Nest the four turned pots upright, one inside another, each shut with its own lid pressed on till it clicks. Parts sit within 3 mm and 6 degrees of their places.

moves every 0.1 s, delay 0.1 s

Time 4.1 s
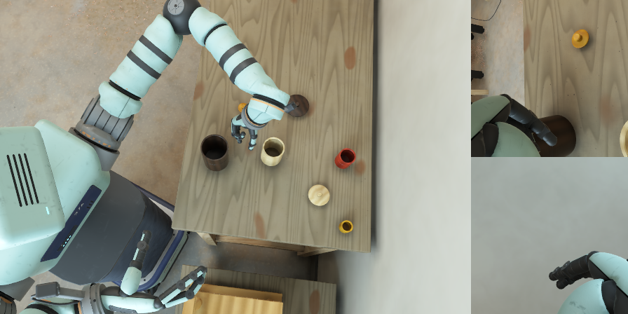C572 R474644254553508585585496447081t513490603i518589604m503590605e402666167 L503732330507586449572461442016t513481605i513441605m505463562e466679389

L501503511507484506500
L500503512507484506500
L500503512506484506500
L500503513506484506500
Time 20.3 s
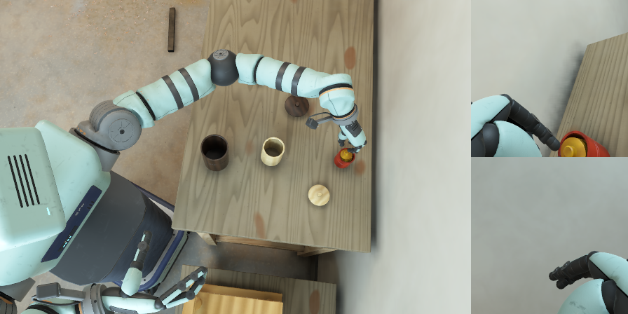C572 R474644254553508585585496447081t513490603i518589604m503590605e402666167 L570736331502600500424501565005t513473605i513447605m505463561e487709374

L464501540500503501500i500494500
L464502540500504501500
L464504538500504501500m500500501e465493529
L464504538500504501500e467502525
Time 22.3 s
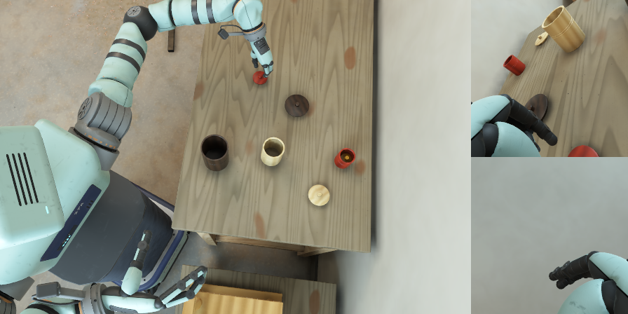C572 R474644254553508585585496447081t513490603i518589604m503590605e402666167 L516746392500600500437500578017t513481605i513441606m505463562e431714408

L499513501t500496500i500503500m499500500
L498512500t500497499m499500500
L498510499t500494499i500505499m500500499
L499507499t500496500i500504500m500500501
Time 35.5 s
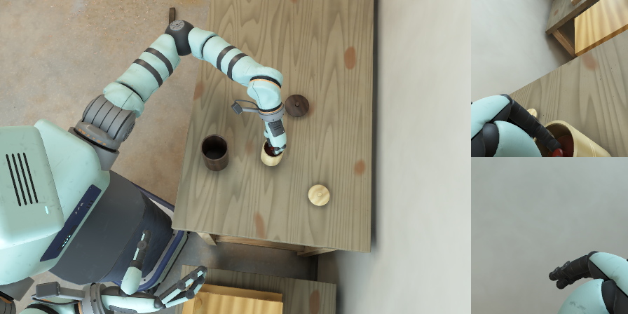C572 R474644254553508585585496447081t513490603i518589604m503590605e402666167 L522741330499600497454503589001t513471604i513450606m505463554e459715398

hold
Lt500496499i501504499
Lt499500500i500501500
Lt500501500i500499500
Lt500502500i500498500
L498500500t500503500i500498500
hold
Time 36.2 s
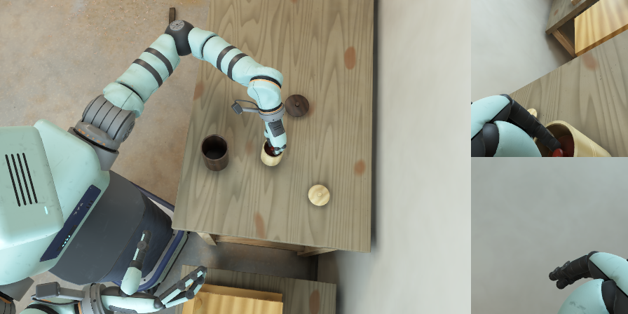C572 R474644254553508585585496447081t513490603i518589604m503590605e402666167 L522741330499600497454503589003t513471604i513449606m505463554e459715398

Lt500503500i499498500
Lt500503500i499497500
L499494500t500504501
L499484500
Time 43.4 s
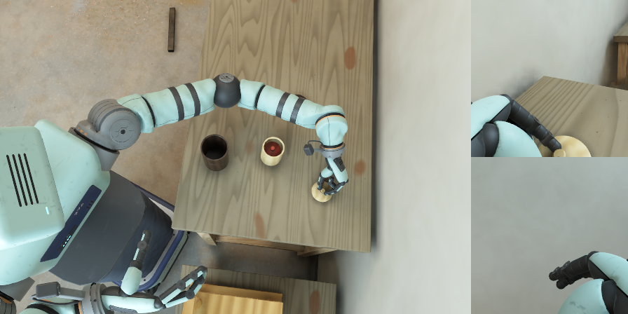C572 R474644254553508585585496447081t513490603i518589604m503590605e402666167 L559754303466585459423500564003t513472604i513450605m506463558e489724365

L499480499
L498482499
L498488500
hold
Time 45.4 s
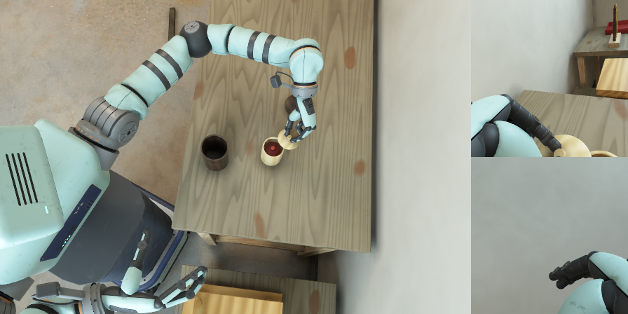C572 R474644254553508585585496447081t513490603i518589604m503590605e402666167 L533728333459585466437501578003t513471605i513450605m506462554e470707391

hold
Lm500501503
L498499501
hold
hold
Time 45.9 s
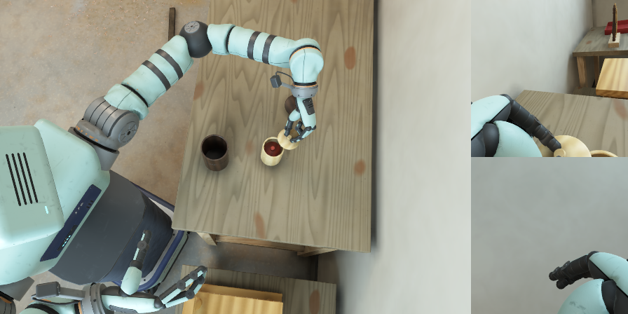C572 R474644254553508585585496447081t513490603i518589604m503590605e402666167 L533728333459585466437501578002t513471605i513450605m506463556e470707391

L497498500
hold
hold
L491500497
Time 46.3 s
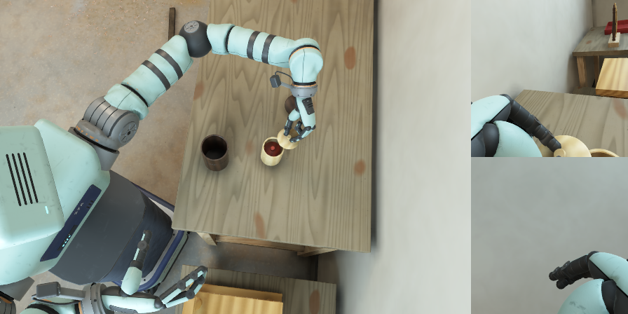C572 R474644254553508585585496447081t513490603i518589604m503590605e402666167 L533728333459585466437501578002t513471605i513450605m506463557e470707392

L483502494501500500500
L480503494t501495498i501506498
L480504494t501493498i501507498m500499499
L484506495t501492498i501508498m500499498
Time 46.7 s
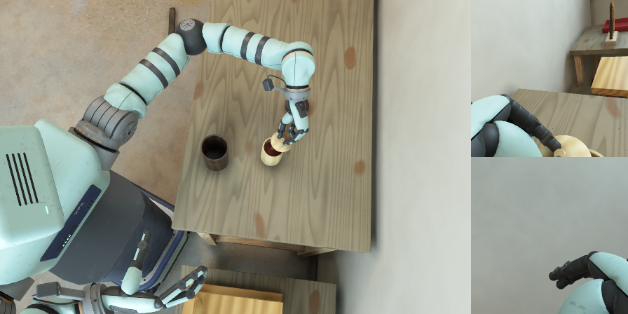C572 R474644254553508585585496447081t513490603i518589604m503590605e402666167 L526730331459585467437500578002t514471604i513450605m506463557e465708395

L490508497501500500500t501491497i501509497
L495509499t501493498i501508498m500500498
L497509499t500496499i500505499
L498510499m499500500
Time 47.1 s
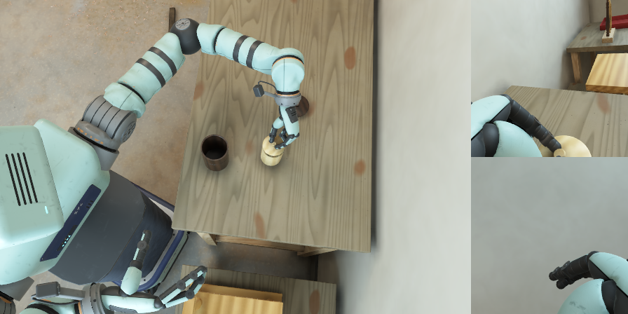C572 R474644254553508585585496447081t513490603i518589604m503590605e402666167 L523733330459585468437499578002t514471604i513450605m506462555e464710396

L498510500i501505498m500500501
L498511500m500500502
L498515500t501494498i501506498
L498516500t500493498i501508498m499500500
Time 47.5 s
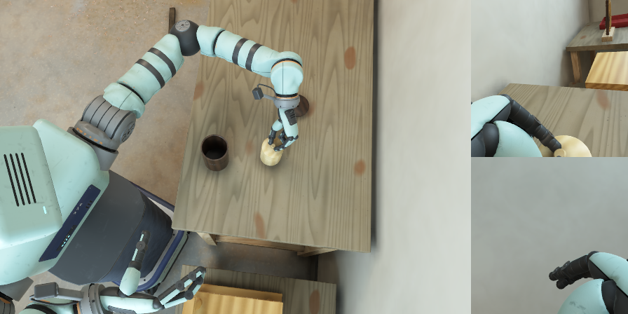C572 R473644254553508585585496447081t513490603i518589604m503590605e402666167 L523736330460585467437500578003t514471604i514450605m506463555e464712396

L498514500t499492497i501509497m500500498
L498508500t499491497i501510497
L498501500t499489497i501511496m500500498
L498495500
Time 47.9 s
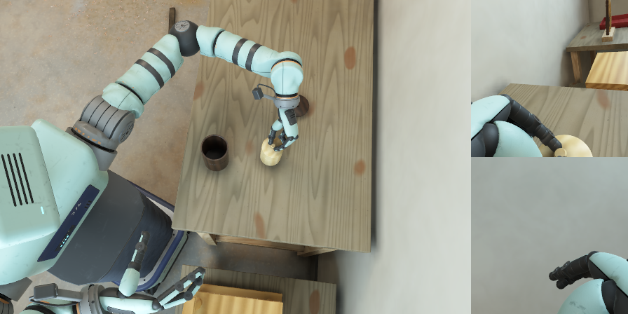C572 R474645254553508585585496447081t513490603i518589604m503590605e402666167 L523736330459585467437500578003t515472604i514451605m505463554e464712396

L497489500e502498499
L497482500t500491497i501509497
L497479500t501494498i500505498
L497485500t501495499i500504499m500500501
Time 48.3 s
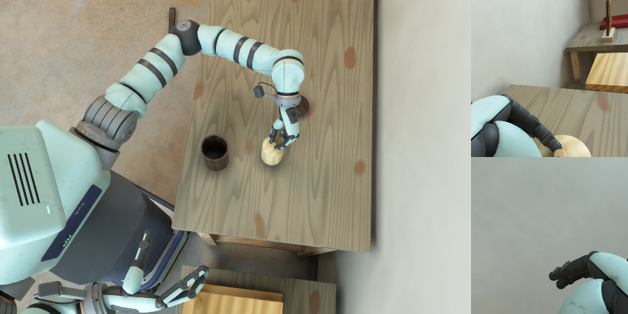C572 R474645254553508585585496447081t513490603i518589604m503590605e402666167 L523733330459585468437499578002t513471604i514451605m505463553e464711396

Li501505499m500500502
L499498500t501493498i501507498
Li502508497m500500501
Lt502491498i501509497m500500499
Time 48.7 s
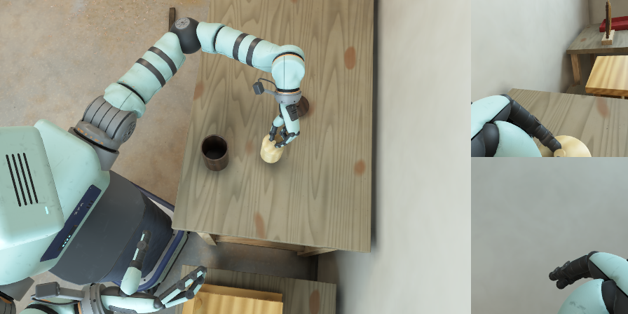C572 R474644254553508585585496447081t513490603i518589604m503590605e402666167 L523729330459585468437499578002t513471604i513450606m505463555e464709396

Lt502490497i501510497m500500498
L498497499t502489496i501511496
hold
hold
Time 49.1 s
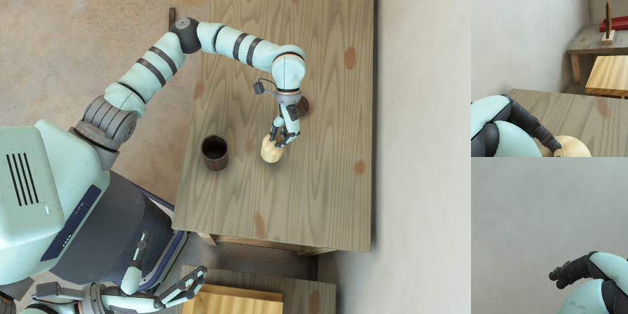C572 R474644254553508585585496447081t513490603i518589604m503590605e402666167 L523729330459585468437499578002t513471604i513451605m505463553e464709396

hold
L497488499500503500500
L495475499500506500500
L489463500500510500500
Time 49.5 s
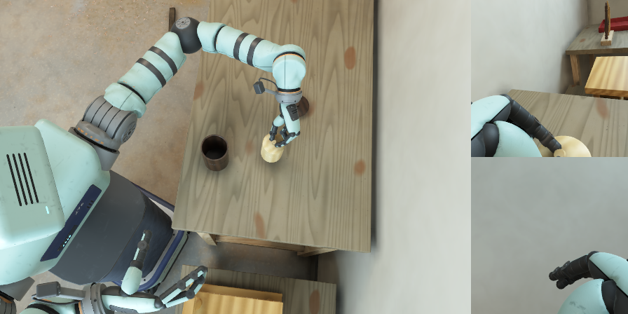C572 R474644254553508585585496447081t513490603i518589604m503590605e402666167 L523728330458585469439499579002t513471604i513451605m505463553e465707395

L481455500499512500500
L472454500499513500500
L465459500499514501500
L458471500500514501500
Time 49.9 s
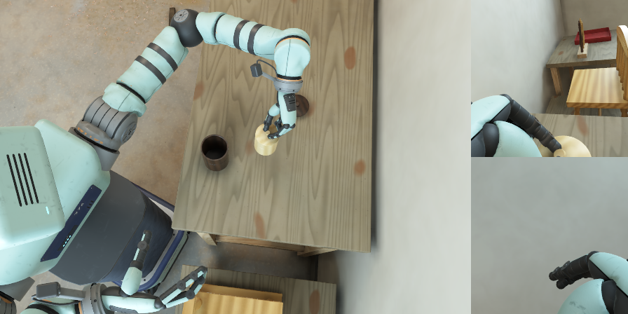C572 R474644254553508585585496447081t513490603i518589604m503590605e402666167 L514708330453585476455500589002t513471604i513451605m505463553e465697395

L455483500500513501500
L463495500499510501500
L475504499499507501500
L487504499500504501500
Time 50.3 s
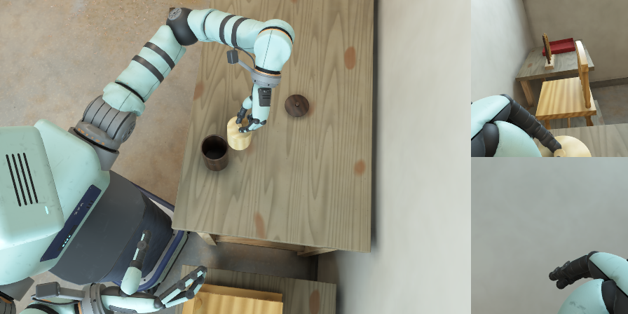C572 R474644254553508585585496447081t513490603i518589604m503590605e402666167 L497703330450585484470501596002t513471604i513451605m505463553e462703397

hold
L497499499
hold
hold
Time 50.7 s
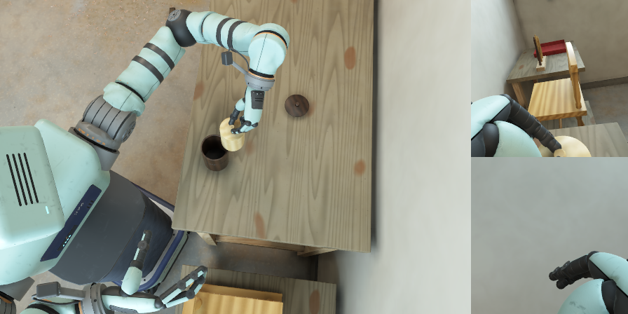C572 R474644254553508585585496447081t513490603i518589604m503590605e402666167 L496704330449584485473500596002t513471604i513451605m505463553e462703397

L499498500
hold
L494498499
L485499497500500499500
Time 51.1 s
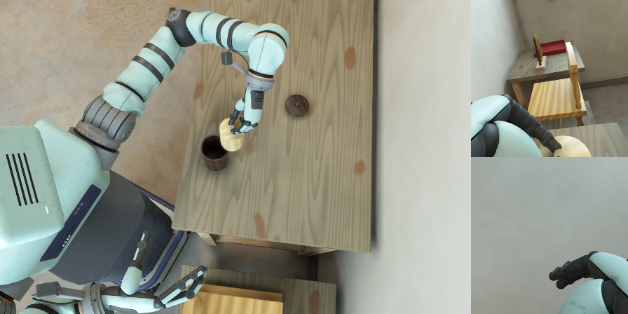C572 R474644254553508585585496447081t513490603i518589604m503590605e402666167 L496704330448584485473500596002t513471604i513451605m505463553e462703397

L479499495
L477499495
L479500496
L484502496500500500500
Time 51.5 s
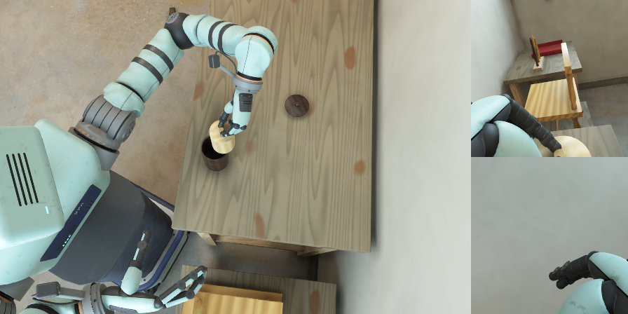C572 R474644254553508585585496447081t513490603i518589604m503590605e402666167 L488705328450585485473500596002t513471604i513451605m505463553e460708398

L490504497
L495507499
L498510500
L498511499e498508500
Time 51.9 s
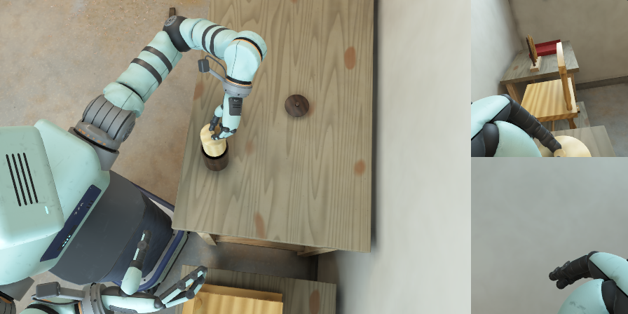C572 R474644254553508585585496447081t513490603i518589604m503590605e402666167 L484708327450585485473501596002t513471604i513451605m505463553e458713399

L498514499t503489497e497511500
L499520500e495512501
L499524500e494512501
L499524500
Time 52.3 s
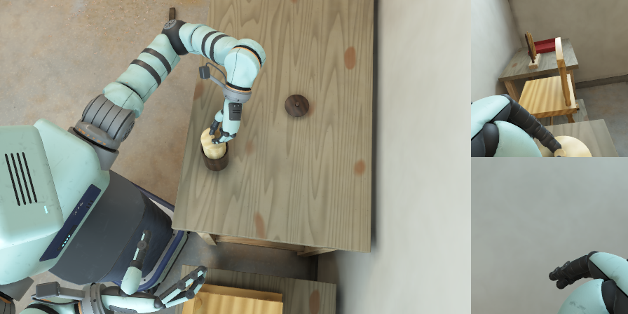C572 R474644254553508585585496447081t513490603i518589604m503590605e402666167 L484715327449585485473500596002t514471604i513451605m505463553e457717399

L498524500
L498525500
L498523500
L499520499
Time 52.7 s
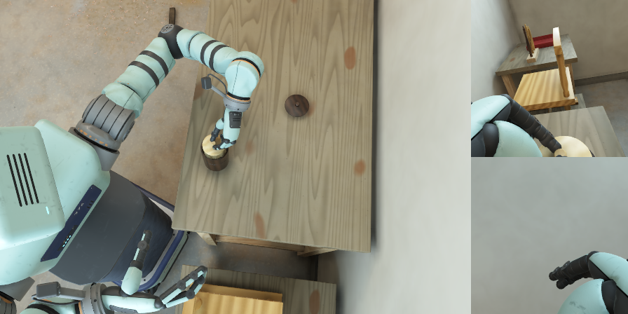C572 R474644254553508585585496447081t513490603i518589604m503590605e402666167 L484727327449585485473501596002t515471604i513451605m505463553e453722400

L499515499
L499509500
L499504500
hold
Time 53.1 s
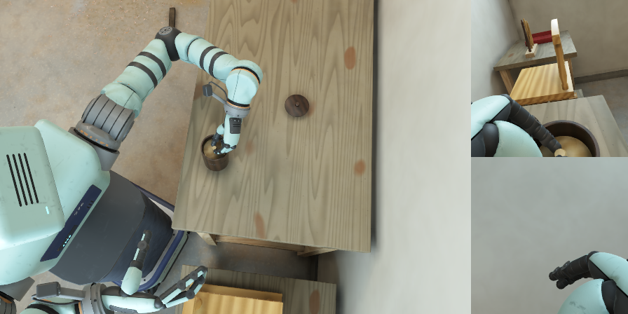C572 R474644254553508585585496447081t513490603i518589604m503590605e402666167 L484734327449585485473500596002t515471604i513451605m505463553e450725400

hold
Lt500489496i502509497
hold
hold
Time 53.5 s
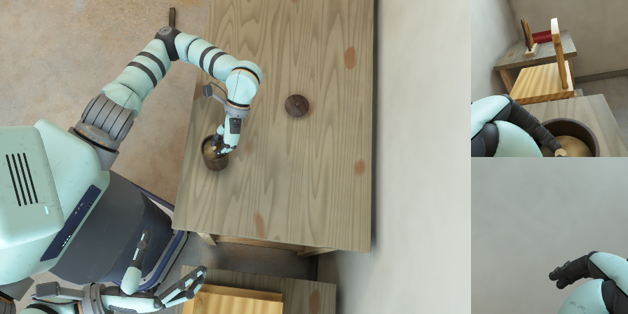C572 R474644254553508585585496447081t513490603i518589604m503590605e402666167 L484735327449585485473500596002t515471605i513452605m505463553e450725400

L498496500
L498495499
L499496499
L500499499
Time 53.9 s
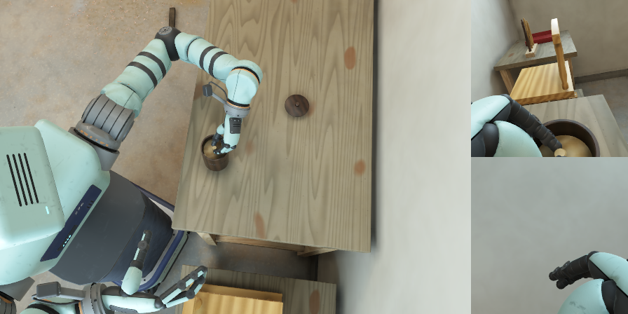C572 R474644254553508585585496447081t513490603i518589604m503590605e402666167 L484734327449585485473500596002t514471604i514451605m505463553e450725400

L499501500
L499501500
hold
hold
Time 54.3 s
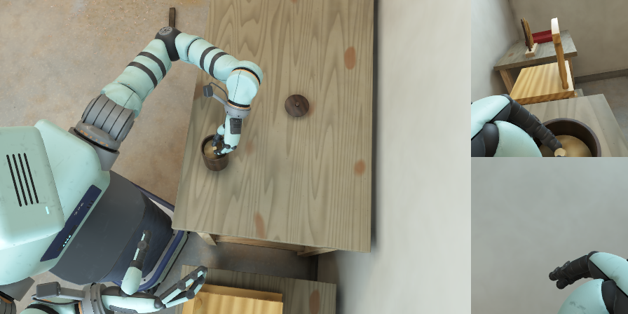C572 R474644254553508585585496447081t513490603i518589604m503590605e402666167 L484735327449585485473500596002t514471604i514451605m505463553e450725400

hold
Lt500492498i500508498
Lt500497499i500503499
Lt500501500i500499500
Lt500501500
Lt500502500i500498500
Li500498500
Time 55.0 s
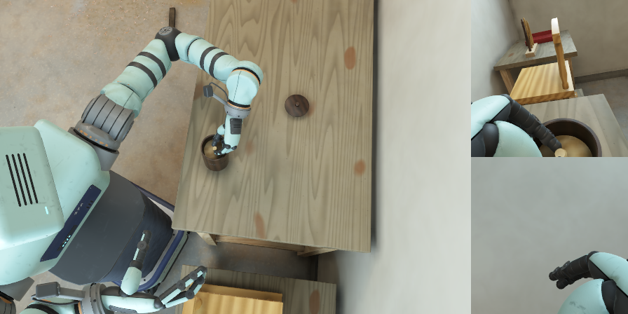C572 R474644254553508585585496447081t513490603i518589604m503590605e402666167 L484735327449585485473500596004t514473604i514450605m505463553e450725400

Lt500502500i500498500
Li500498500
L498498500i500498500
L498489500i500498500
L499480500t500503500i500496500m500500501
L502478502500498500500t499507500i499493500m500501505
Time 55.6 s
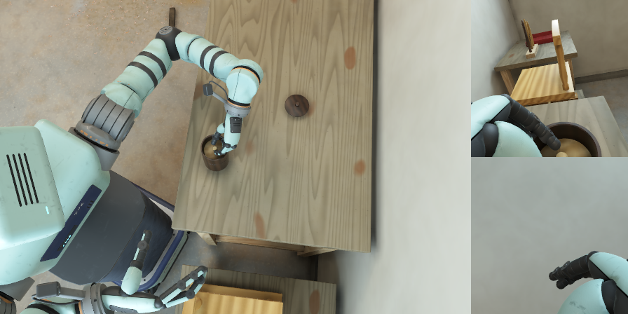C572 R474644254553508585585496447081t513490603i518589604m503590605e402666167 L484732327450585485473501596007t515474604i514447605m505463553e451725400

L507481507499496500500m500500505
L518488516498491502500t499504500m500500505
L529493525498487503500m500500505
L536497531498484503500t499501500
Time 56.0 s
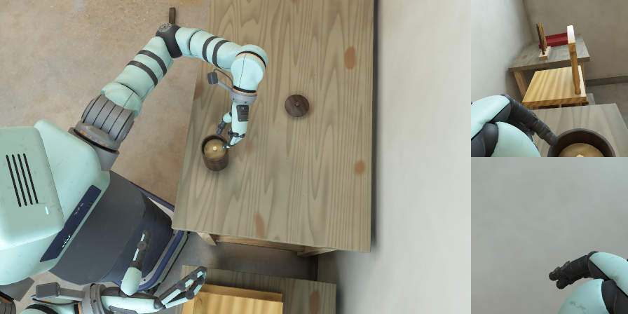C572 R474644254553508585585496447081t513490603i518589604m503590605e402666167 L491726332450584478463502593016t514480604i513441605m505463559e452722401

L538501533498483503500m500500502
L538505533498483502500m500500501e502500499
L539507532498482502500e503502498
L538509532498482503500m500500501e506501497
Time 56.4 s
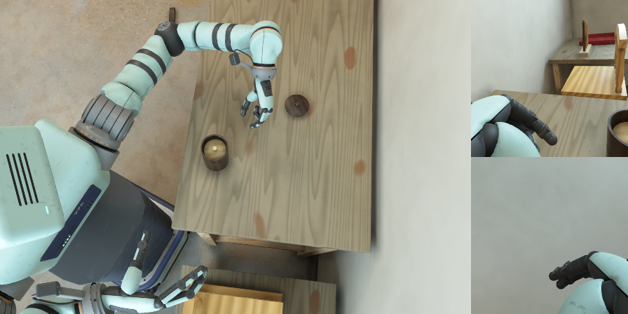C572 R474644254553508585585496447081t513490603i518589604m503590605e402666167 L508727346453580462441503581017t513481604i513440605m505464562e451721401

L538511532498483503500
L538513531498483502500
L537515530498482502500
L535518530498482502500
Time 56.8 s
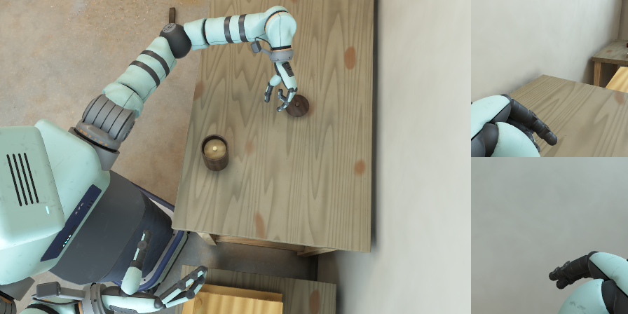C572 R474644254553508585585496447081t513490603i518589604m503590605e402666167 L525732360461576448422503562017t513481604i513440605m505464562e454721400

L534522529498482502500
L532525526498482503500
L529526523498483503500
L521523517499487502500
